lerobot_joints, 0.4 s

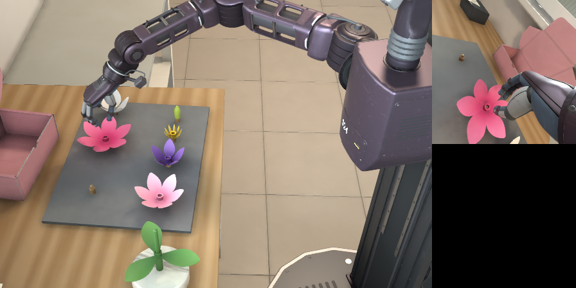R joints 95 53 -111 70 95 -39 5, 626 -322 96, 1 -1 -100, 98 21 0, 22, tips 13 22 104, 20 57 105, 6 57 105, -8 34 56, -18 33 50. Torso joints 594. Base. Camera 592 783 1003, -17 -71 -68, -97 22 0
{"j1.pos": 95.5, "j2.pos": 52.6, "j3.pos": -110.7, "j4.pos": 69.5, "j5.pos": 95.2, "j6.pos": -38.8, "j7.pos": 5.4, "grip.pos": 27, "thumb_x.pos": 12.7, "thumb_y.pos": 22.4, "thumb_z.pos": 104.4, "index_x.pos": 19.8, "index_y.pos": 56.6, "index_z.pos": 105.0, "middle_x.pos": 5.5, "middle_y.pos": 56.7, "middle_z.pos": 105.2, "ring_x.pos": -8.4, "ring_y.pos": 33.7, "ring_z.pos": 55.8, "little_x.pos": -17.7, "little_y.pos": 33.3, "little_z.pos": 50.0, "t1.pos": 593.5, "forward.pos": 0.0, "left.pos": 0.0, "turn_left.pos": 0.0}

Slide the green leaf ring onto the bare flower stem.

{"j1.pos": 105.7, "j2.pos": 52.2, "j3.pos": -112.2, "j4.pos": 76.2, "j5.pos": 95.0, "j6.pos": -46.2, "j7.pos": 10.2, "grip.pos": 29, "thumb_x.pos": 12.7, "thumb_y.pos": 21.5, "thumb_z.pos": 104.4, "index_x.pos": 19.8, "index_y.pos": 57.3, "index_z.pos": 105.0, "middle_x.pos": 5.5, "middle_y.pos": 57.4, "middle_z.pos": 105.2, "ring_x.pos": -8.4, "ring_y.pos": 33.6, "ring_z.pos": 55.7, "little_x.pos": -17.4, "little_y.pos": 33.3, "little_z.pos": 50.1, "t1.pos": 594.1, "forward.pos": -0.1, "left.pos": 0.0, "turn_left.pos": 0.0}
